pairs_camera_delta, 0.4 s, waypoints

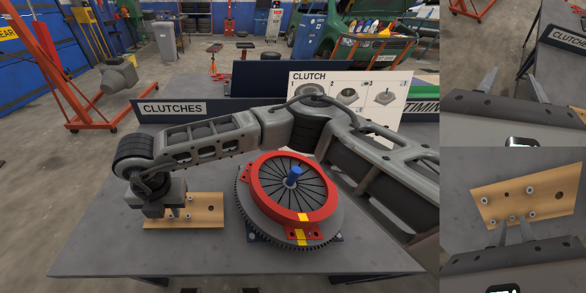R -128 167 385, 0 72 70, 100 -2 1, 28. L -531 -3 306, -6 -7 100, 100 -6 6, 60. Base. Head 0 44. Camera 438, 0 -72 -70

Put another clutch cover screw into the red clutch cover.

R: position x=-2 y=+10 z=+13 rotation rx=+0.0 ry=+0.1 rz=+0.1 | L: position x=+0 y=+0 z=+0 | base forward=+0 left=+0 turn_left=+0.0 | head pan=+0.1 tilt=+0.0
